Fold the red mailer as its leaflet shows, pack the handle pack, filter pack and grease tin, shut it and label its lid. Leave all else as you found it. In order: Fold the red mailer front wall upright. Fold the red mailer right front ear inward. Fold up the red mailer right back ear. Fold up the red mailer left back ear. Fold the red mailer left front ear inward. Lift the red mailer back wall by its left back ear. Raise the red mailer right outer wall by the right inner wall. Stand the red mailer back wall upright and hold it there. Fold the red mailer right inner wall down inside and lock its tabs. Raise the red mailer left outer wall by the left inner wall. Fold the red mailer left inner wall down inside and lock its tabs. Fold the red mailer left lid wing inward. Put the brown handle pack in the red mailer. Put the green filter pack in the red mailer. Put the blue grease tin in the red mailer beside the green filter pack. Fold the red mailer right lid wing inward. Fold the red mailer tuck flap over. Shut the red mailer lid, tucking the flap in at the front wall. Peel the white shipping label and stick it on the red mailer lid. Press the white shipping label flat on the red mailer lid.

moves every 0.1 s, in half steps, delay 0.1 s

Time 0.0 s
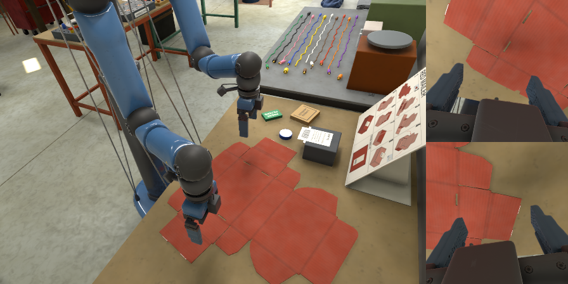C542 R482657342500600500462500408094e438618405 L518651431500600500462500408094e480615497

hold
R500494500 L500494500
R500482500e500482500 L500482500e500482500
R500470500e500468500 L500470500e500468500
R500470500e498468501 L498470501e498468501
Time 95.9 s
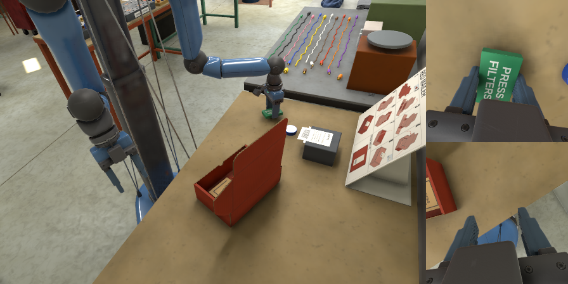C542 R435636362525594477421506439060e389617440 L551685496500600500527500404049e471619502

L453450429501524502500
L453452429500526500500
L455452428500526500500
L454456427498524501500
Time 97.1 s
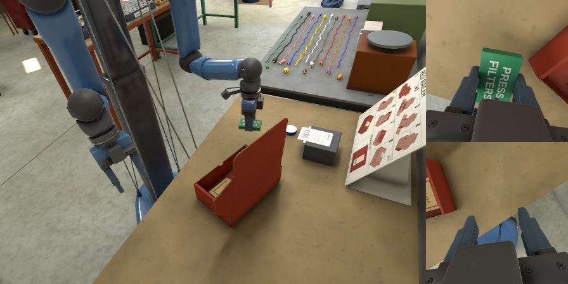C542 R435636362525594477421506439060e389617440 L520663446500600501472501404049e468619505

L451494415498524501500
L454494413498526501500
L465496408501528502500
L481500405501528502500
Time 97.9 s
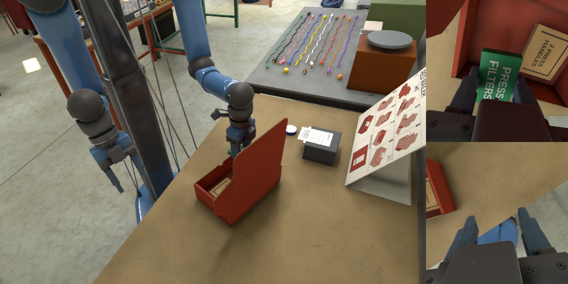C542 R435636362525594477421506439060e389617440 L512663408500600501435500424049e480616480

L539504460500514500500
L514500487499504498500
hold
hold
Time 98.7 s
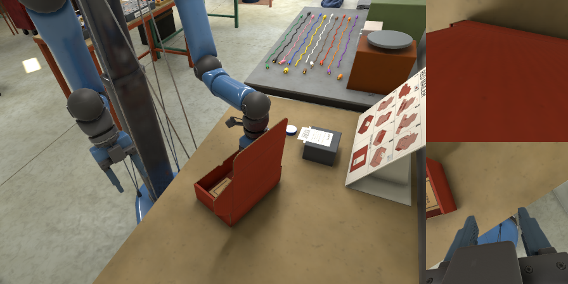C542 R435636362525594477421506439060e389617440 L520664398500600500427500432049e486612470

L496590502
L498582501
L499560503
L501536502
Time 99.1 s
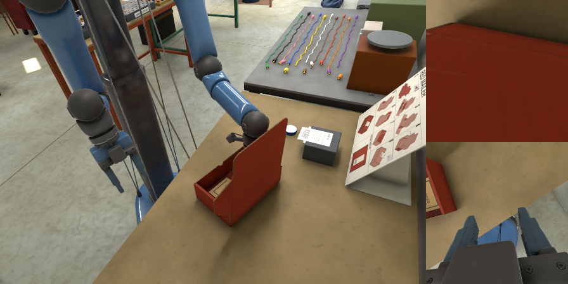C542 R435636362525594477421506439060e389618440 L520682398500600500427500431049e486612470

L500524500
L500520500500498500509
L498512501
hold
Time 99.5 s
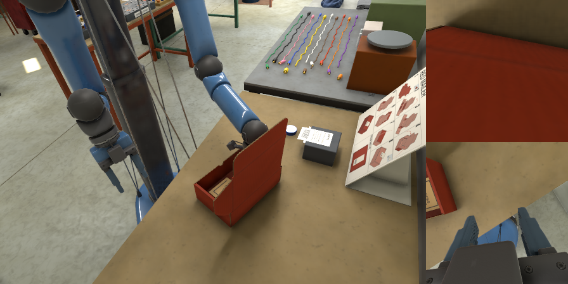C542 R435636362525594477421506439060e389617440 L520689399500600500428500431049e486611468

hold
hold
hold
L500466500
L500432500
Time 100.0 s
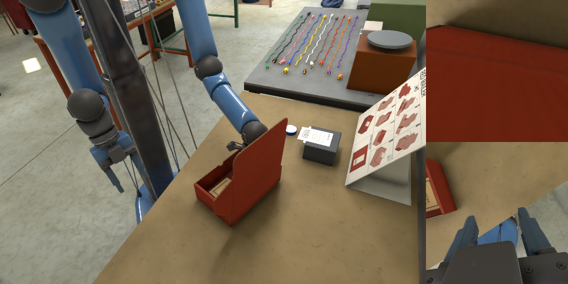C542 R435636362525594477421506439060e389617440 L520689399500600500428500431058e486611468

L500420500
L500420500
L500420500
L496424506500500500507
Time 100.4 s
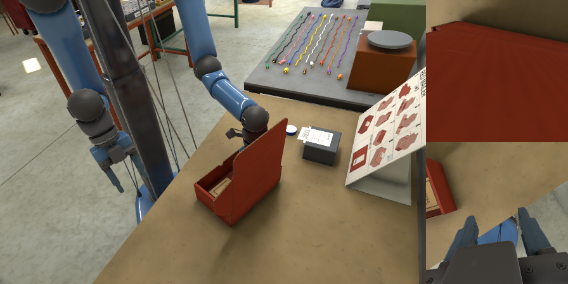C542 R435636362525594477421506439060e389617440 L520673399500600500428500431058e485613471

L473448532
L446474561
L444490580501498502500
L455498590
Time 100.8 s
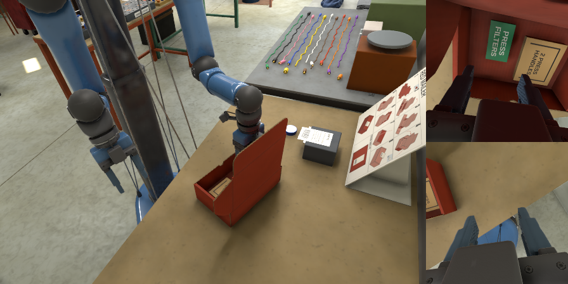C542 R435636362525594477421506439060e389618440 L514662405500600500428500431065e481615478

L475510595500498500500
L493518597502498499500
L505522599503496501500
L514524595
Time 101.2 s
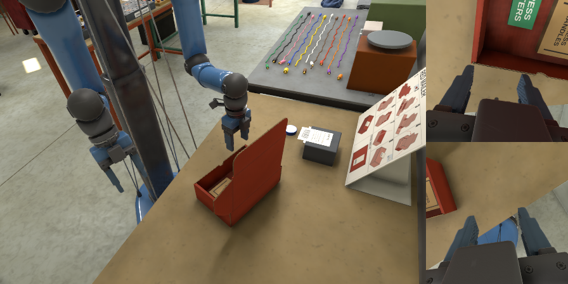C542 R435636362525594477421506439060e389618440 L508663426500600500429500430065e473619496

L532524586500498500500
L552522576
L571518560502498499500
L586516545502496499500
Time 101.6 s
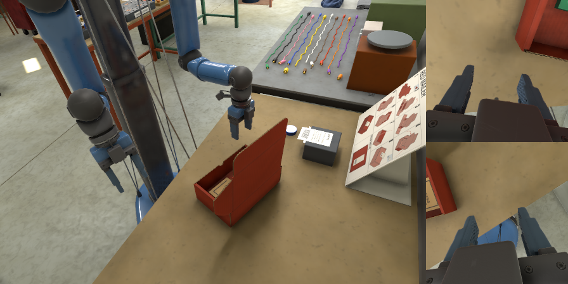C542 R435636362525594477421506439060e389617440 L515668445500600499430499428065e466619508

L593516537
L596516533
L594516534502498499500
L595514536
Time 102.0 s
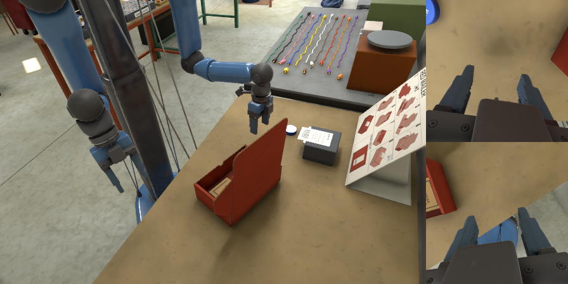C542 R435636362525594477421506439060e389617440 L534672454499600500432499427065e470619502

L595514536499498498500
L594514534499498498500
L594514534501498497500
L589512532502498499500
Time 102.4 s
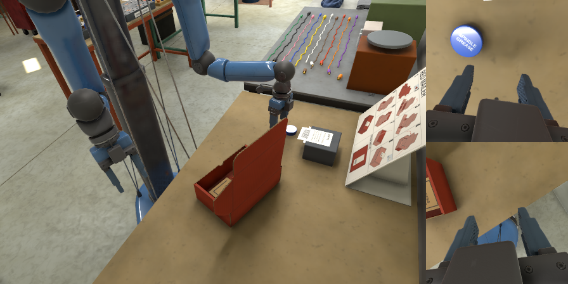C542 R435636362525594477421506439060e389617440 L554676463499600499433499426065e482618497

L556506521
L520500506
hold
hold
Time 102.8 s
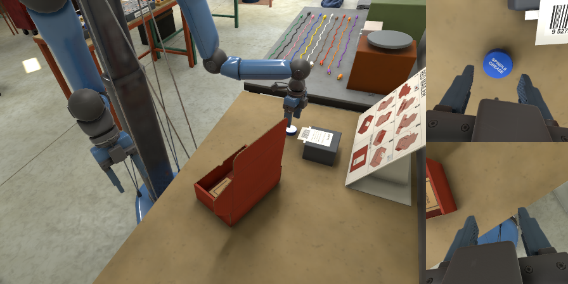C542 R435636362525594477421506439060e389617440 L567678468499600500433499425065e492617494

hold
hold
L500524500499498498500
L499548498
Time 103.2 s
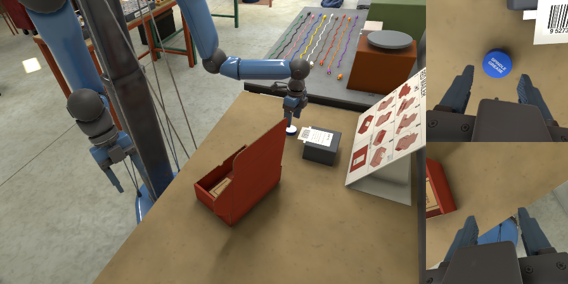C542 R435636362525594477421506439060e389617440 L566677467500600500433500425065e491617494

L497552499
L500542500
L500532500
L500520500
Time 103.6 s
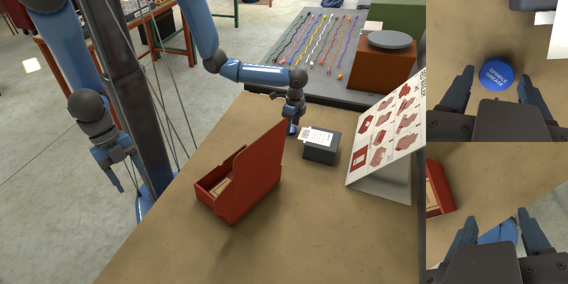C542 R435636362525594477421506439060e389617440 L566688467500600500434500425065e492616494

L500510500
hold
hold
L498498501500500500497
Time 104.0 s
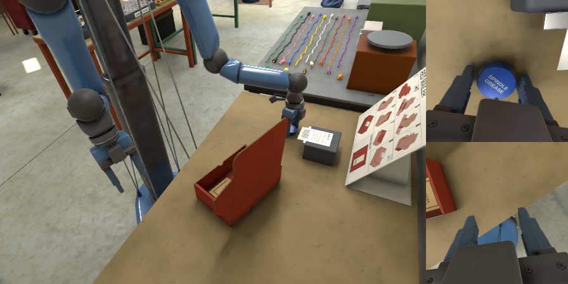C542 R435636362525594477421506439060e389617440 L566691467500600500434500425065e492616494

hold
hold
L500500500
hold
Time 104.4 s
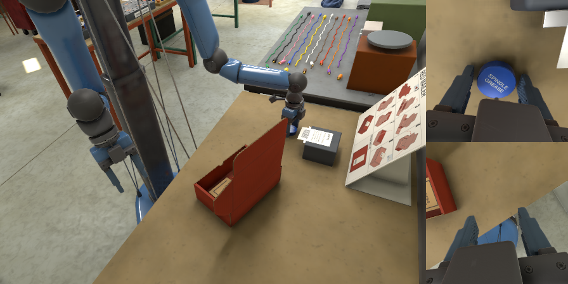C542 R435636362525594477421506439060e389617440 L566690467500600500434500425062e492616494

L500500500500500500497
hold
L500500500500500500497
hold
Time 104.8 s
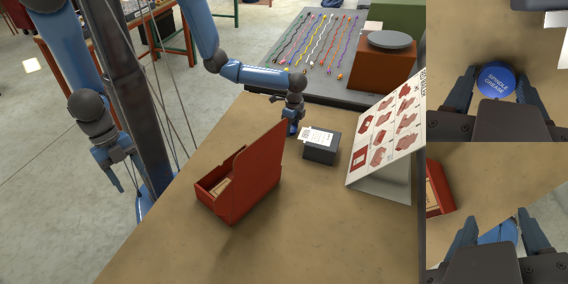C542 R435636362525594477421506439060e389617440 L566691467500600500434500425056e492616494

L500498500500500500497
hold
L500500500500500500497
hold
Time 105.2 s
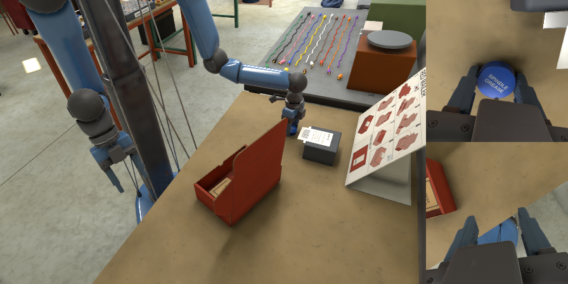C542 R435636362525594477421506439060e389617440 L566690467500600500434500425052e492616494

L500500500500500500497
hold
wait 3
L498476501
L495454498
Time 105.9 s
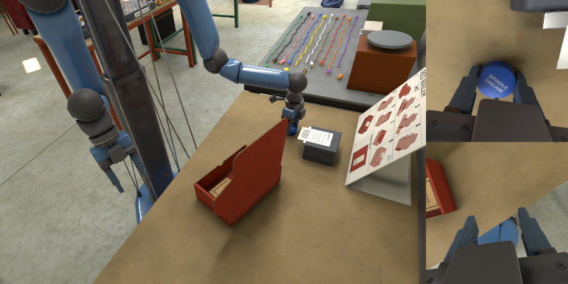C542 R435636362525594477421506439060e389617440 L566690467500600500434500425051e492616494

L471446480
L445446461500502500500
L430446452
L430446451500502500500
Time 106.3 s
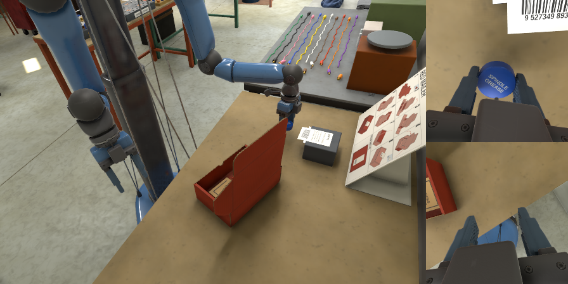C542 R435636362525594477421506439060e389618440 L558678462501600500433500425051e486618495

L430450451
L428454451501504502500
L424462449
L423472445
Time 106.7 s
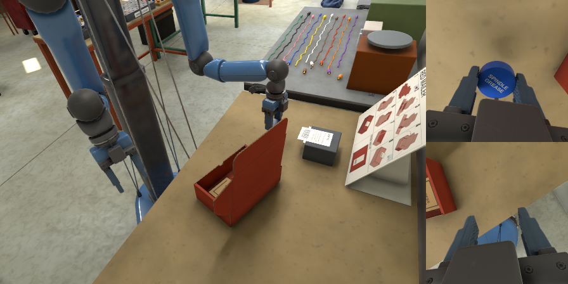C542 R435636362525594477421506439060e389618440 L542667451501600500432501427051e478619497

L420484444498502501500
L417490443498504501500
L417492443
L419494442500502500500
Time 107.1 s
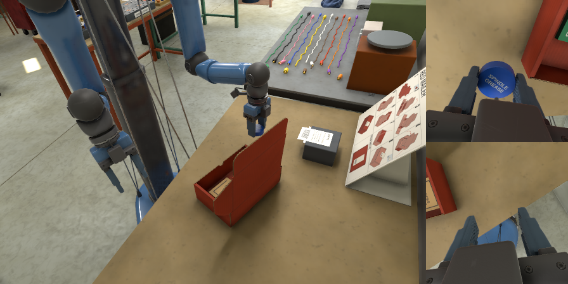C542 R435636362525594477421506439060e389618440 L525664438501600500431501428051e474619498

L419494442
L420494439499502503500
L423494436499504503500
L439498433
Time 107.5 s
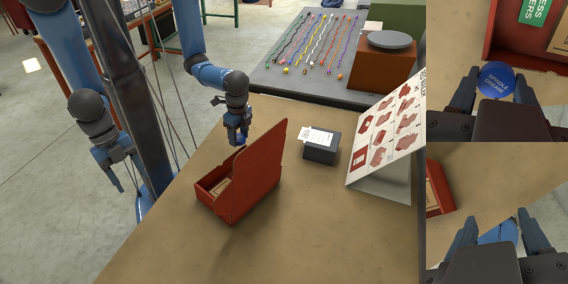C542 R435636362525594477421506439060e389617440 L507662426501600500429501429051e473619497

L489508432500502500500
L537516435498502501500
L537512461
L517504488
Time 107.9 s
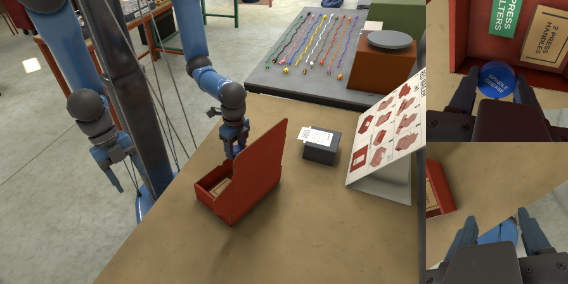C542 R435636362525594477421506439060e389617440 L507664412500600500428500430051e476618486

hold
hold
hold
hold
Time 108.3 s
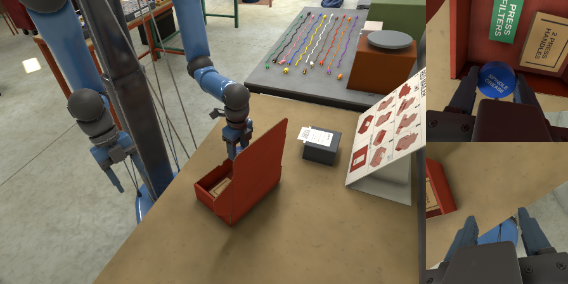C542 R435636362525594477421506439060e389617440 L508665412500600500428500430051e477617485

L501538497
L501576497
L500588500500502500500
L501582502
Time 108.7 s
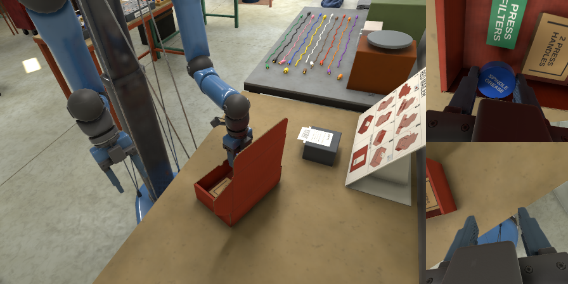C542 R435636362525594477421506439060e389618440 L508675411500600500428500431051e477618485

L499560503
L498536501
L500524500
L500520500500500500510
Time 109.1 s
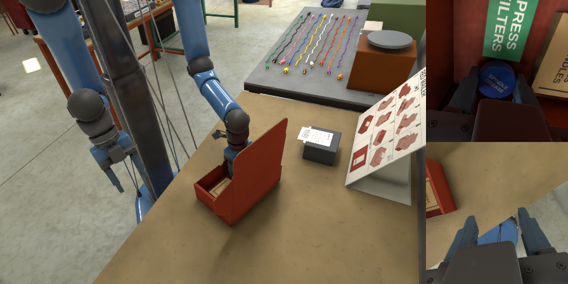C542 R435636362525594477421506439060e389617440 L508688411500600500428500431051e477617485

hold
L500502500
hold
hold
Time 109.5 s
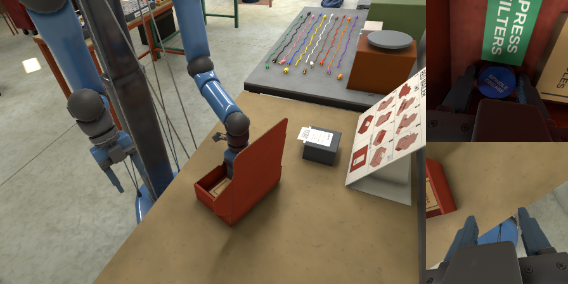C542 R435636362525594477421506439060e389617440 L508690411500600500428500431061e478617484

hold
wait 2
R518506492498488495460 L500466500
R535512484497476488460 L500430500
R539514480496472486460 L500420500
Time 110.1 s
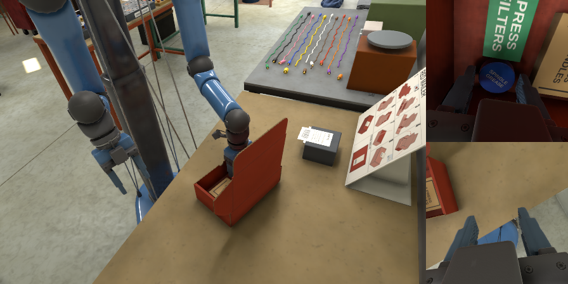C542 R438637361529593478425508434060e389618439 L508684411500600500428500431061e477617485

R539514480495472485500 L500422500
R537514481495472485500 L500420500
R538514483496472486460 L501426502500504500519
R538514483494472487466 L507454515496524500500
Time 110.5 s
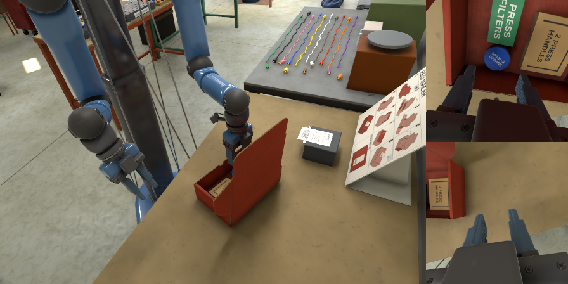C542 R446640357544588483443513419027e391618436 L508667411500600499427500431061e477618485

R538514483494472487500 L514484527489546500500
R538516483496472486500 L518498531487556501500
R538518483496472486500 L518498531485558500500
R537520485496472486500 L518498529485558500500
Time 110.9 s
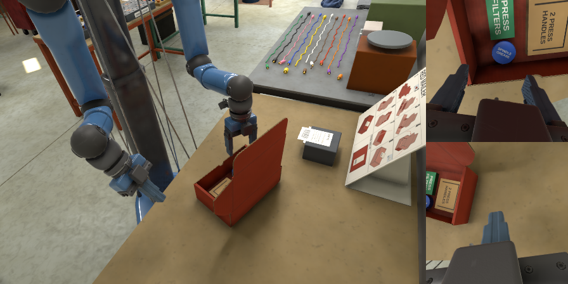C542 R455644353555583491463515408000e394619430 L511663417498600491408495460080e476618491

R537520485496472486500 L518500529487558499500
R535520484496472486500 L519502529487558499500
R535520484496472486500 L522502525487558499500
R536522484493472485500 L525502517487558499500
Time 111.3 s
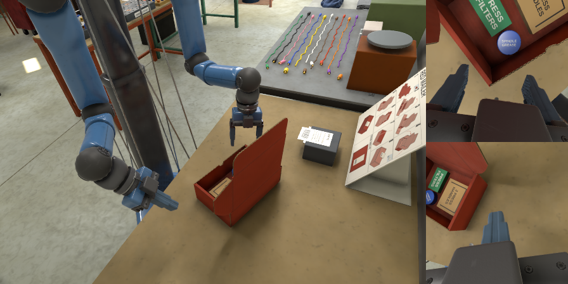C542 R463649350564577502486515402000e397619423 L515663423492598482400493504080e474619497

R537522485493472485500 L527502506487556499500
R535522486496472486500 L531500497485556500500
R535522484497472488500 L533500492485558500500
R536522484496472486500 L534500489487558499500
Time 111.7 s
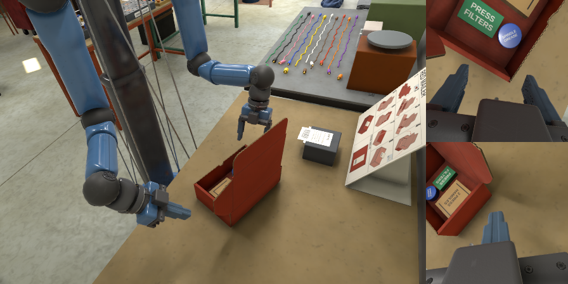C542 R471654346570569514509511401000e400619414 L522663424483596476412496547080e476619496

R537522485496472486500 L531504491489554500500
R536522484494472487500 L519522494493534499500
R536520482494472487500 L505540498
R535516480496472486500 L498538501
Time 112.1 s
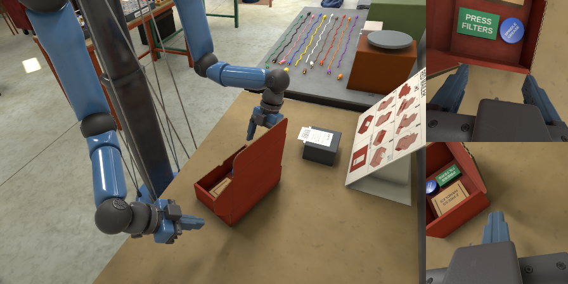C542 R480659343573563528531506405000e406616402 L527667422475594476431500572080e483618490

R536512482497474488500 L498528501
R542510496496482491500 L498522501
R549510515498490495500 L500518500
R552508527 L501522502500500500500
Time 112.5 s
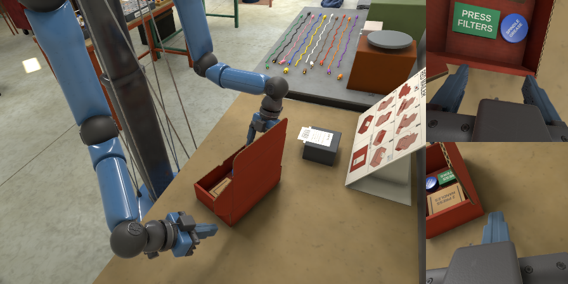C542 R489662341572557539547500412000e412611389 L527672422475594476431500572080e483618491

R550506532 L501528502
R519506542 L501530502
R484504547500502500500
R469504547500514500500
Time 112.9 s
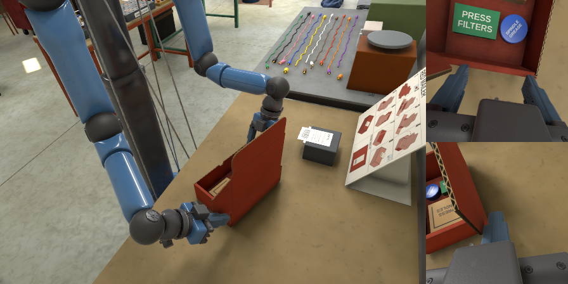C542 R494663349572557539548500412000e415612392 L527672422474593475431500572080e483617490

R473502547501526502500
R486502552501532502500
R504500557500536500500
R524502557502536499500
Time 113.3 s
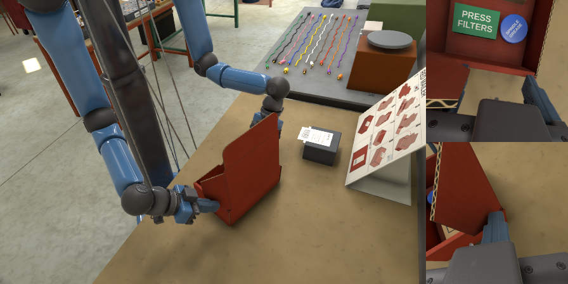C542 R489663360578558523529499404000e404618411 L527672422473593475432500573080e484618490

R538502551502536499500
R548502538502536499500
R552502523500534500500
R548500509500528500500
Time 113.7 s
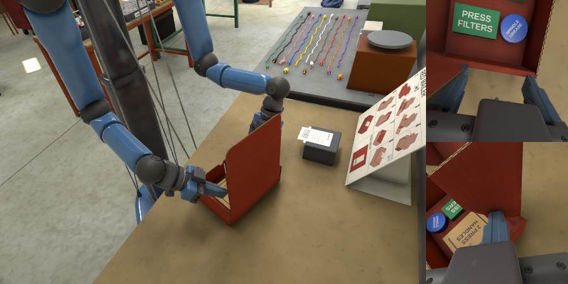C542 R496663370582558501501500400000e394619426 L527672422473593475432500573080e484618490

R542500496502520499500
R544502485
R544504476500502500500
R531502482
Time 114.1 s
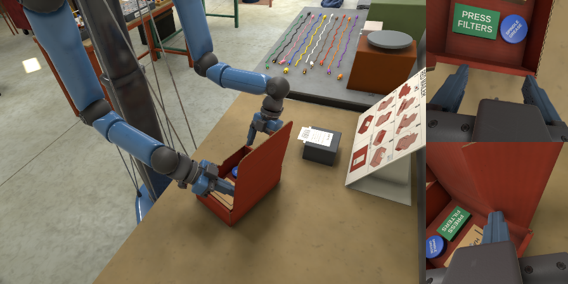C542 R505663369582557491489500401000e395619425 L527672422473593475431500573080e484618490

R508500494
R475502509500492500500 L499530503
R444502521500486500500
R425500529500490500500
